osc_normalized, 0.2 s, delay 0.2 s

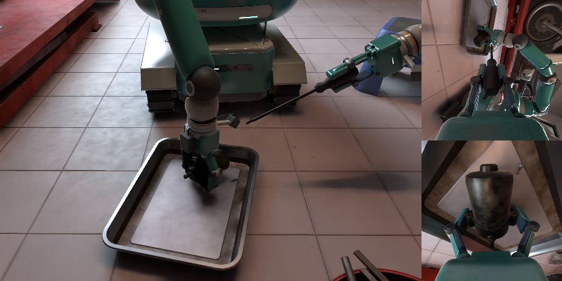R 582 -97 31, 4 -5 -100, 82 58 0, 85. L 542 206 247, 8 -90 -42, 3 -42 91, 22. Camera 1184 -122 566, -81 7 -58, 9 100 0

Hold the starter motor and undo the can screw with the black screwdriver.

[0.000, 0.000, -0.018, 0.000, 0.000, 0.000, -0.57, 0.000, 0.000, 0.000, 0.000, 0.000, 0.000, 0.99]
